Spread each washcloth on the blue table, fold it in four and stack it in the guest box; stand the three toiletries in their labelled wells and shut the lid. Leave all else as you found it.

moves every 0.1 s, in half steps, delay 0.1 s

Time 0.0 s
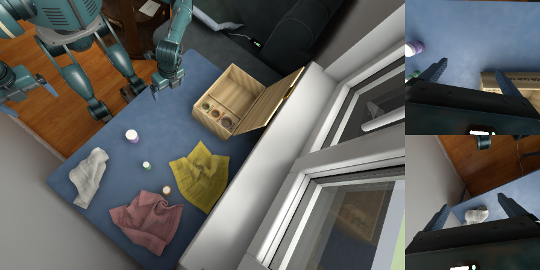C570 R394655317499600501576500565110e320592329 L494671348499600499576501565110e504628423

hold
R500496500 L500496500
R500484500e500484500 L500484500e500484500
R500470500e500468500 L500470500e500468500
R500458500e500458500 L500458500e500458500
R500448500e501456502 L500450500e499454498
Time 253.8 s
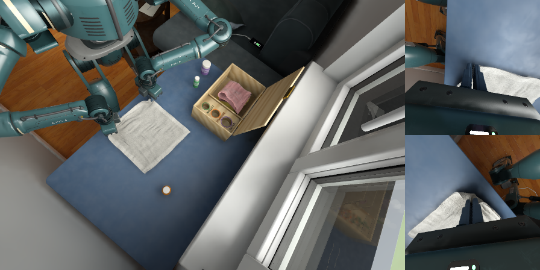C570 R437705317494600500463498593003e372635289 L473704357500600500580500440005e539631389

R482498499502502512510 L494500505500500500516
R482500499500502510505 L492498506
R483502498499504511506 L491498508500500500518
R483502498499504511500 L489498509
R485504497500504510508 L485498510500500500506
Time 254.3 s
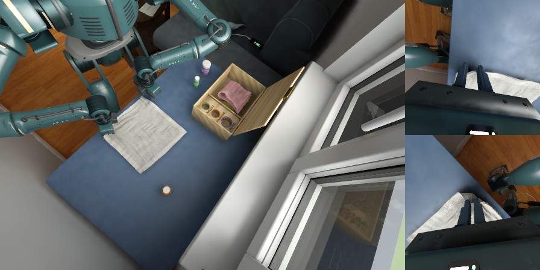C570 R432705317484599500466494594013e373635289 L472704359500600500580500440026e538631388

R483504498500504510500 L485496510
R484502500502502509507 L488492510
R486494501501500507500 L489486509
R486486498501496504507 L489482506
R487476500501496504500 L491476502
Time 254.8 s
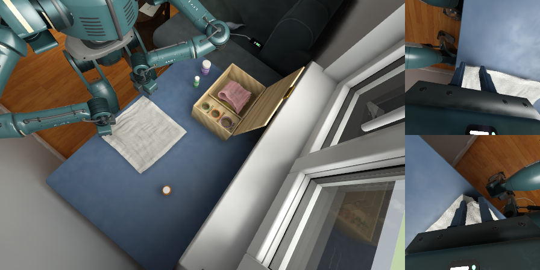C570 R428704316476597501468491594032e372634289 L468702362500600500580500440032e537631387

R492468496501494504500 L494470499
R512462486502490496500 L507464489500502500500
R530458476503486487500 L524462478
R542458469503482485500 L533464471500502500500
R543462468503482485500 L533472471500502500500
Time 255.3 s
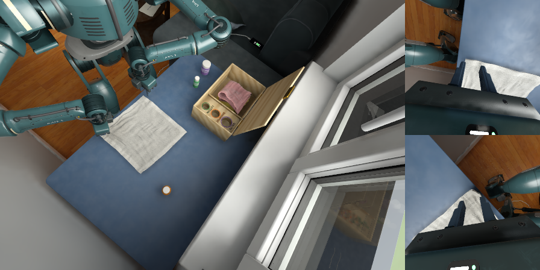C570 R430695313480598501459491591034e371629288 L470693359500600500579500439032e539625388

R529476479502488490500e505482496 L521482481
L508494494
hold
hold
R514502486499496496500 L514502486500502500500
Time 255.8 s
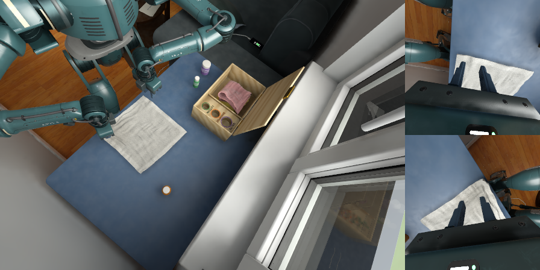C570 R435691309486599501452492588034e372627287 L474690355500600500579500438032e540623389

R530502471499490493500 L531502468
R544502459500486490500 L545502454500504500500
R552502453501484489500 L554502446500504500500e508490509
R558502448500484490500 L562502440500504500500e506490508
R561502445500484490500 L565502437500504500500e503494503
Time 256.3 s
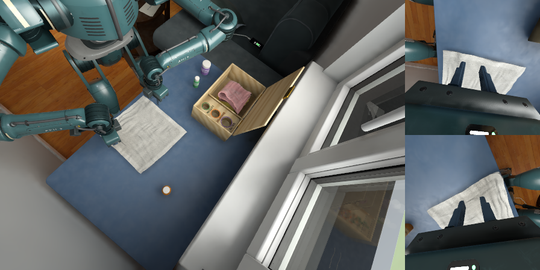C570 R445692300493600500443496582034e377628286 L484690345500600500577500436032e542622392

R560504447500486490500 L562502440
R555506450501488492500 L557504444499502498500
R550514454499490496500 L553514447499504498500
R547524457499492498500 L551524449
R544536459499492498500 L549536453
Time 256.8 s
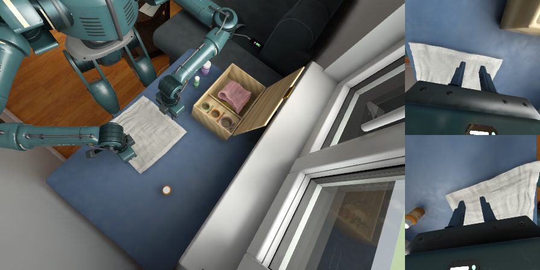C570 R460694286499600500434499575034e388630285 L500692329500600500575500433032e541623390

R541542462499494498500 L546542455500502500500
R533540468499494498500e538510503 L540542463
R526532474500496500500 L530534471
R516516485 L516518485
L506506495
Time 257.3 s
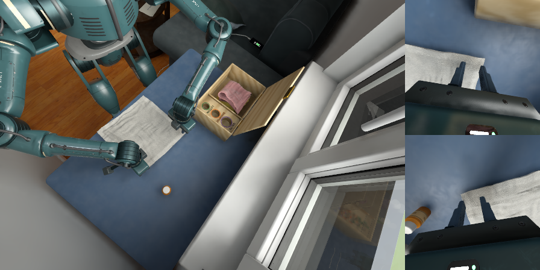C570 R469704277500600500430499571034e397633286 L510702319499600500574501433032e538629387

R500500500
hold
R500502500
R500508500 L500506500
R500514500 L500514500
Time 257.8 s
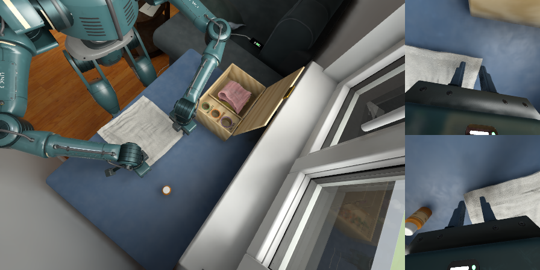C570 R470704277500600500430500571034e397634286 L510702319500600500574500433032e538629387

R499520498 L498522501
R499522498 L500522500
R499522498 L500520500
R502518499 L500518500
R500510500
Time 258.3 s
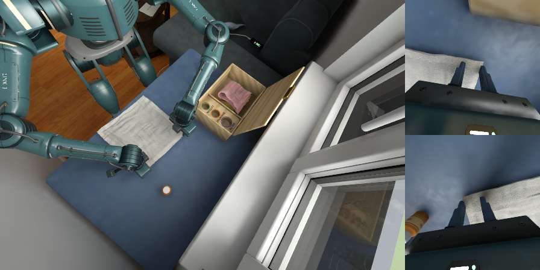C570 R470710277500600500430500571034e398636287 L510708319500600500574500433032e537632387

R500504500
hold
hold
R500504500500500500492 L500504500500500500495
hold
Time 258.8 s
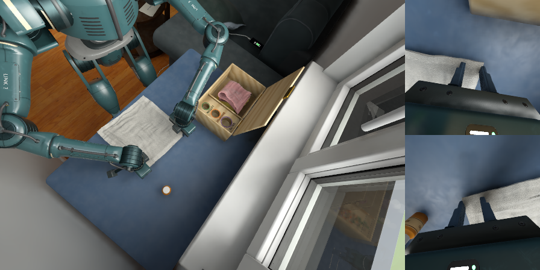C570 R470710277500600500430500571031e398636287 L510708319500600500574500433027e537632387

hold
hold
R500504500500500500497 L500504500500500500495
R500504500500500500497
R500504500500500500493 L500504500500500500494
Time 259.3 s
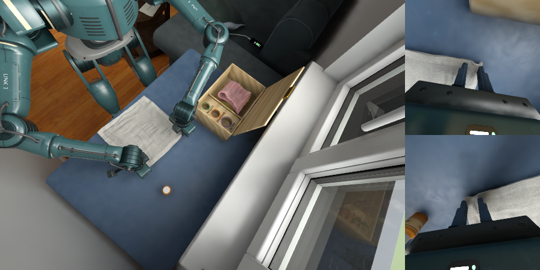C570 R470710277500600500430500571024e398636287 L510708319500600500574500433023e537632387

hold
hold
hold
R500504500500500500495 L501506502500500500495
hold
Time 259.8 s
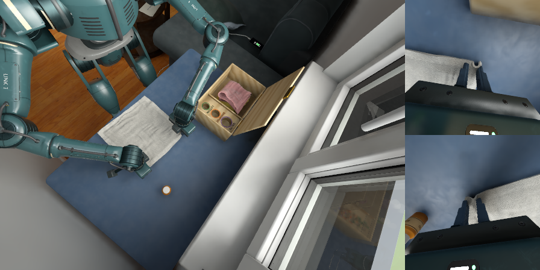C570 R470710277500600500430500571014e398636287 L510708319500600500574500433014e537632387

hold
R500506500500500500495 L501506502502500499495
hold
L500506500
R497506500500500500497 L500506500501500502495
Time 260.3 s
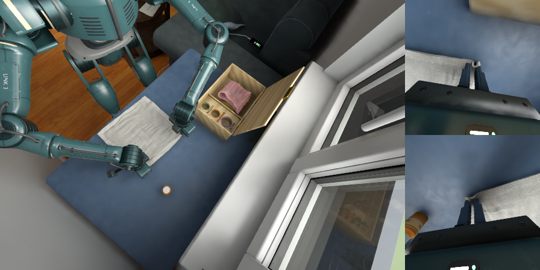C570 R470710277500600500430500571008e398636287 L510708319500600500574500433011e536632386

L501506502501500502495e501496502
R497506500501500502504 L501506502
hold
hold
R498506501500500500497
hold
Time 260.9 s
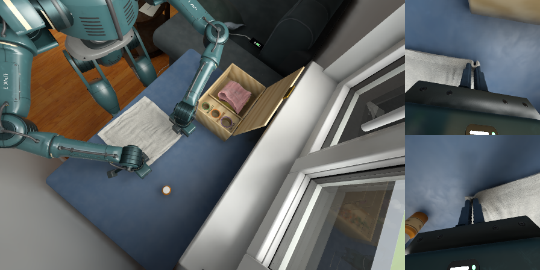C570 R470710277500600500430500571006e398636287 L510708319500600500574500433007e536632386

hold
R499506498
hold
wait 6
R507500499498496501500 L505500503500498500500
R516494497498494501500 L511496507500494500500
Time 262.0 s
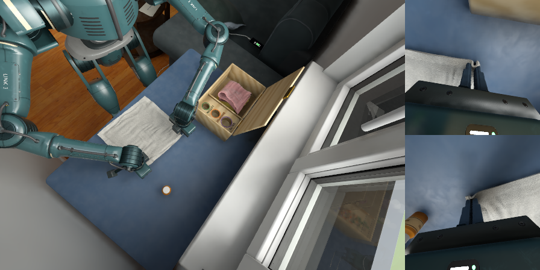C570 R470710277500600500429500570003e398636287 L511708319500600500574500433007e537631386

R524488498500492500500 L515490509500494500500
R527484499500490500500 L515484509500494500500
R527484499500490500500 L516484507500492500500
R522486498500490500500 L512486506502494499500
R512492498 L508492504
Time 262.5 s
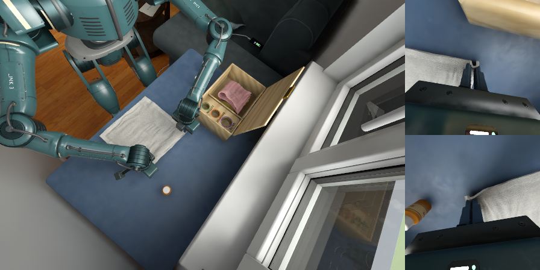C570 R477706277500600500423500564003e404635287 L514705321500600500578500438007e539630389

L501498502500498500500
R500500500
L500500500500500500500
hold
R497494503498498501500 L497494503
R492484506496496501500 L492484506499498498500
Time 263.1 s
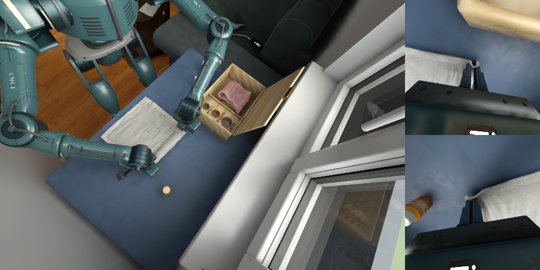C570 R477706277500600500423500563003e405635287 L515704321500600500579500438007e540629390

R486474508494496502500 L486472511497498497500
R482466512494496502500 L481466515497498497500
R475462517495496504500 L478462518
R472460520495498504500 L474460521499498498500e509474508
R470460524494500502500 L468460524497500497500e507470505
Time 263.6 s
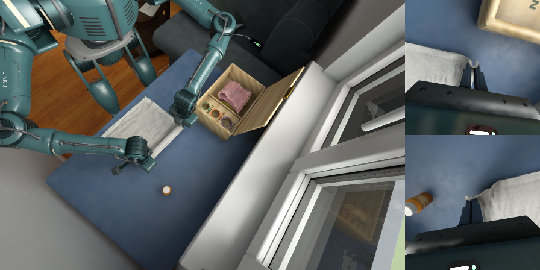C570 R472697280498600495420501560003e399630286 L510696325502600498580497439007e542624392

R466464528494500502500 L463464527
R461468529 L460468530500500497500
R458474531497500503500 L458474531500500497500
R457482532494500502500e468484498 L457480532499500498500
R455486534494500502500 L454486535499500498500
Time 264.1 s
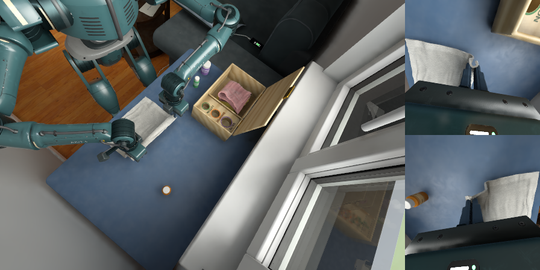C570 R463689288497599490420503560003e389626285 L499687333505600497579494439007e543619393

R455494534495500504500 L454492535499500498500
R455502534495500504500 L452500533499500498500e494492489
R457510532495500504500 L455508534499500498500
R457512532495500504500 L455512534497500497500
R458518531494500502500 L455518534
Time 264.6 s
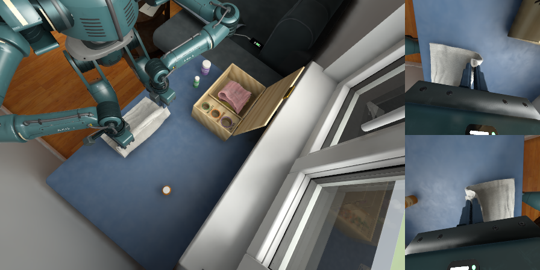C570 R451688297494599485420504560003e381626285 L487687342507600495579491440007e542618390

R460526530494500502500 L457524532499500498500
R464530526494500502500e483506504 L461530529499500498500
R468534524495500504500 L469534525
R475538520 L475536520499500498500
R481538515 L480538516
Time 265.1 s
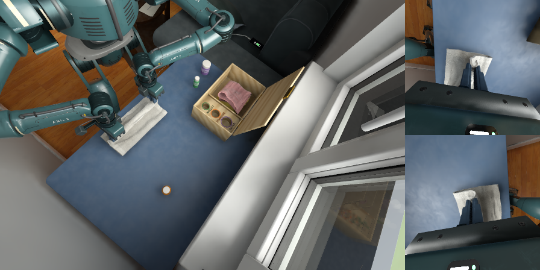C570 R441696304492598480420505560003e377629286 L477694350509599493579489440007e538623386

R486536511499498498500 L483536511499500498500
R488536510 L486534508499500498500
R491530508499500498500 L491530508499500498500
R493526503 L492526506499502498500
R494516502 L494516505
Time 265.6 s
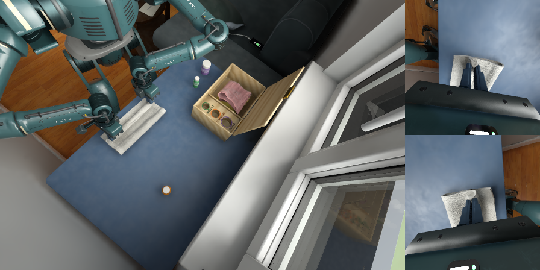C570 R437705307493598479420506559003e375633288 L473703352510599492579487440007e535629384

hold
hold
R502500499
R505494496 L506494498
R507486497 L509486495
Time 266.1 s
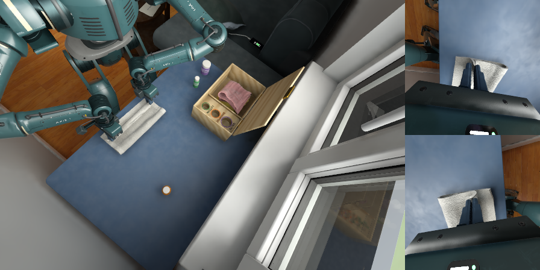C570 R437706307493598480420506559003e375633288 L473704353510599492579487440007e535629384

R511484494 L512484493
R511488494 L512488493
R508502494 L509502492
R506514495 L508516494
R503514497 L506516498
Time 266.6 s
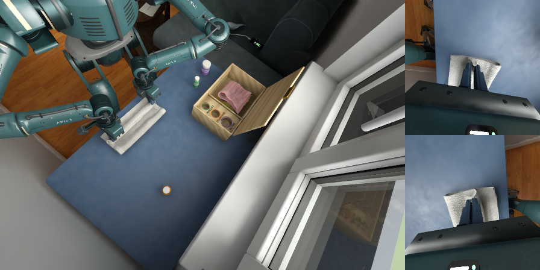C570 R439704305493598480420506559003e377633287 L476703351510599492579487440007e536628385

hold
R500502500 L500500500
hold
R500500500500500500510
R495498504501500502505 L497498503
R491496508504502505507 L494498505501500502507
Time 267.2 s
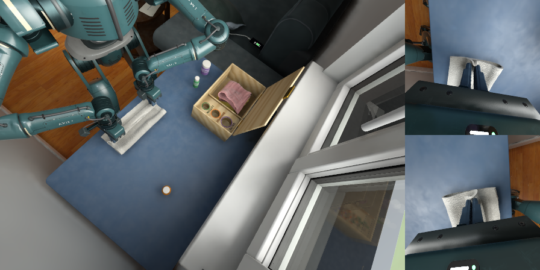C570 R440706305493598480420506559003e377633287 L476704351510599492579487440007e536629385

R488496510506502508500 L491498505503498503500
R488496510506502508515 L489498506504498505509
R488496510505502506500 L489498509504500505500
R485498510505502506508 L488498510504500505505
R485498510505502506500 L488498510504500505500
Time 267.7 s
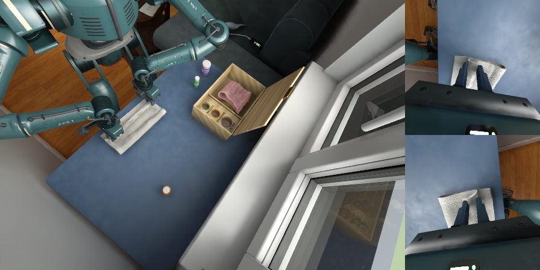C570 R436704308486598485421499561022e377633287 L473703353507600494579491440024e536630385

R488498510505502506507 L486498511504500505507
R488498510503502507500 L486498511505500506500
R488496510503500507500 L485496510
R488490510505500506500 L485490510504500505500
R486482508505502506500 L486482511504500505500
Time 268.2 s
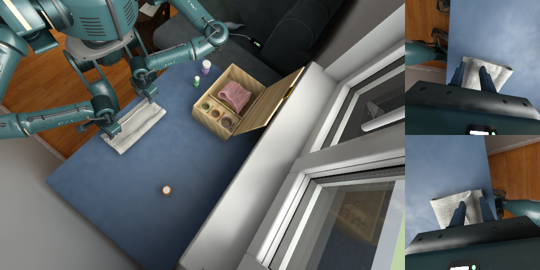C570 R433704311480597489422491562032e377632287 L470702356503600498580496440032e536630385

R488478510504502505500 L488476510503500503500
R489478509504502505503 L491478508503500503500
R494486505 L494486505
Le500488497
hold
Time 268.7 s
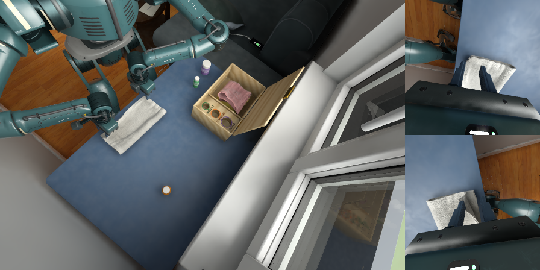C570 R430699313476597492423486562035e376631287 L467698358500600500580500440032e536628385

hold
hold
hold
R503492495497512497500 L508484504500492500505
R507484492496524495503e493488498 L515466509500484500509
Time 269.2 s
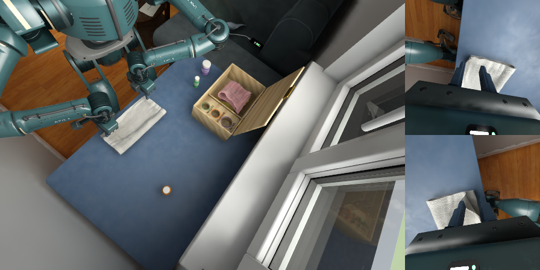C570 R431698312477597492425487565035e376631287 L468697358500600500581500441037e537627385

R510478490497530493500e494484499 L523452512500478500500
R513478487495534491504 L528448516500476500504
R512480486495536491500 L531454516500474500500
R510486487494534492500 L534464516500474500500
R510492490496534495500 L534480516500476500500
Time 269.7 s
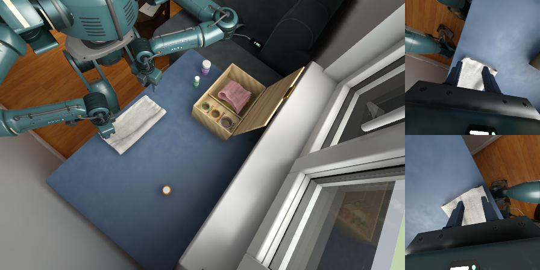C570 R433693309482598494448496585040e373628287 L475685362500600500592500461045e543621393

R508498491497534497500 L535492515500476500503
R508502491499534498500 L538498515500474500500
R508504491499534498500 L541498516500474500500
R507506492499534498500 L542498517502474499500
R507506492499536498500 L545498518502472499503
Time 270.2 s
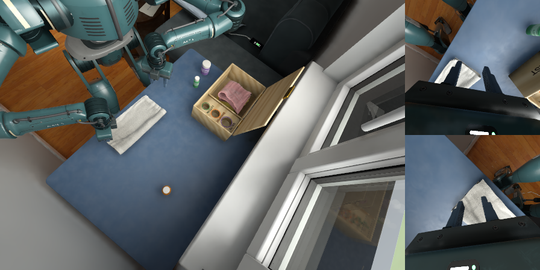C570 R435694307482598498477498597040e374629287 L486683366500600500599500484048e550620405

R507506492500536497500 L547500516500472500500
R507506492499536496500 L547500516500472500500
R507508492497534497500 L547500516500472500500
R507508492499534498503 L547498516500472500504
R508508494499534498500 L548498515500472500500
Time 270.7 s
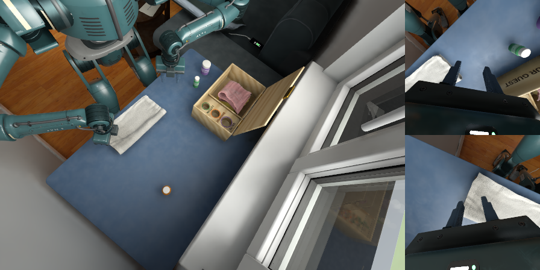C570 R437696305484599502510499599043e373630288 L498683370500600500599500510055e555620420

R507508492499534498500e500500500 L547498516502472499500
R505508493499532498500e500498500 L545500515502474499500
R505508493499532498500 L543500515500474500503
R506508495499532498500 L541500513500474500500
R506506495499530498500 L538500513500476500500
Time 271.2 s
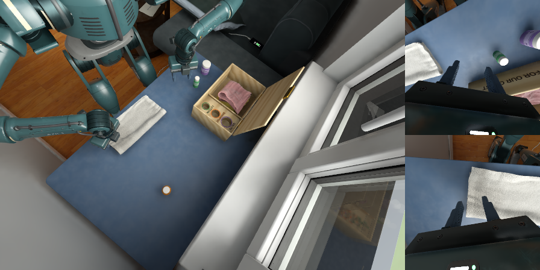C570 R439698303487599505540500592043e373631288 L510683374500600500594500535058e556619434

R505506496499528498500 L534500511500478500500
R505506496499528498500 L529500510500478500504
R502504496499526498500 L525498508500478500500
R502502496500522497500 L519498505500480500500
R502502499500514497500 L511500504e498490504
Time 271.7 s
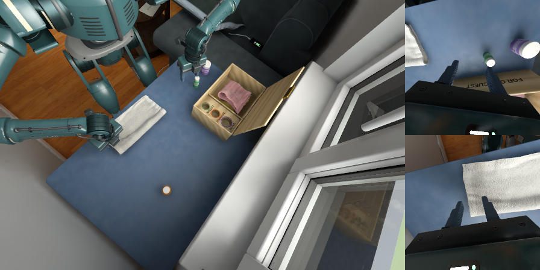C570 R440699302490599507561500579043e372632288 L518682377499600500585501553062e556619442

Le499490498
hold
hold
R500510500502500499500
R498524501503502497500
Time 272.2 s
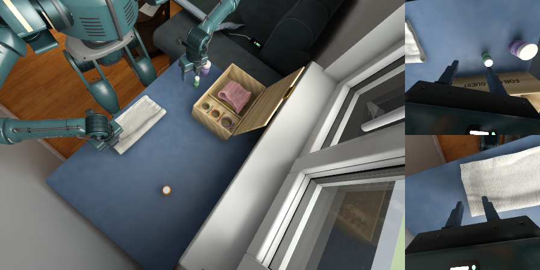C570 R440700302491599508563499577043e371633288 L518682377499600500584501554062e556618442

R497536503503504497500
R497538503505504496500
R497536503505502496500
R498528501505502496500
R500516500
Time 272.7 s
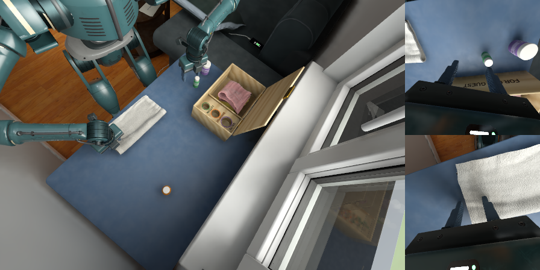C570 R439709302494599512566494575043e370636290 L518682377499600500584501554062e556618442

hold
hold
R500504500500500500495
hold
hold
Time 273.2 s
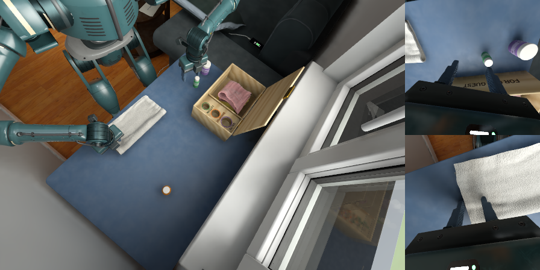C570 R440709303495599513566493575038e370636290 L518682377499600500584501554062e556618442

R497504500500500503497
hold
hold
R497504500498500501493
hold
